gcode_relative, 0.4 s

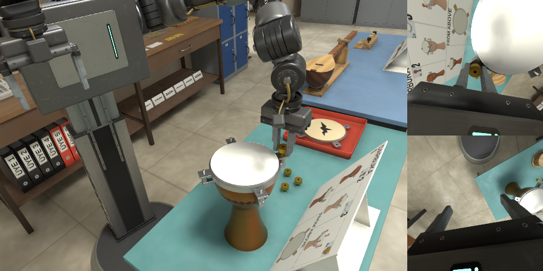R 361 -143 545, 0 0 -100, 0 100 0, 110. L 608 286 307, 0 0 -100, -96 -27 0, 25. Base. Camera 989 -205 780, -69 45 -57, 60 79 -10

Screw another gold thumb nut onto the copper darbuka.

T2 G91 G1 X-0.1 Y-0.1 Z2.6 A0.0 B0.0 C0.2 S46.2
